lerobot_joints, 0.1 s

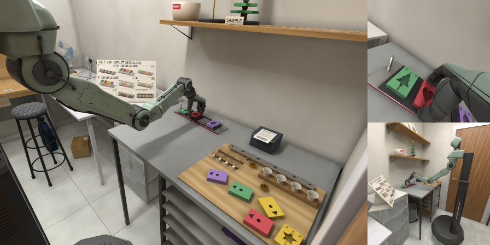R joints -6 44 65 -5 -71 8, 851 85 32, 3 1 -100, 100 -4 2, 71, tips 19 11 149, 31 101 150, 8 101 150, -14 51 67. Torso joints 594. Base. Camera -36 -655 594, 64 60 -48, 70 -71 3
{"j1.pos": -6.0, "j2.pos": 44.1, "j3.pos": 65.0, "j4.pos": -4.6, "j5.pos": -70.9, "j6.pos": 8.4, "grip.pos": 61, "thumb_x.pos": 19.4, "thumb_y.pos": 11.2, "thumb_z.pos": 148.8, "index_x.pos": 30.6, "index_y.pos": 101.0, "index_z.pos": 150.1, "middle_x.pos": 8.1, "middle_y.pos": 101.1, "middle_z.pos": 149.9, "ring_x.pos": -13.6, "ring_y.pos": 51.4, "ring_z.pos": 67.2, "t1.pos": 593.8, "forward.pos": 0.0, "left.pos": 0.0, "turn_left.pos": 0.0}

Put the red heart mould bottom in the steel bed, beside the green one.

{"j1.pos": -6.0, "j2.pos": 44.1, "j3.pos": 64.9, "j4.pos": -4.6, "j5.pos": -70.8, "j6.pos": 8.4, "grip.pos": 49, "thumb_x.pos": 19.4, "thumb_y.pos": 16.7, "thumb_z.pos": 148.8, "index_x.pos": 30.6, "index_y.pos": 98.5, "index_z.pos": 150.6, "middle_x.pos": 8.1, "middle_y.pos": 98.5, "middle_z.pos": 149.9, "ring_x.pos": -13.6, "ring_y.pos": 50.6, "ring_z.pos": 67.7, "t1.pos": 593.8, "forward.pos": 0.0, "left.pos": 0.0, "turn_left.pos": 0.0}
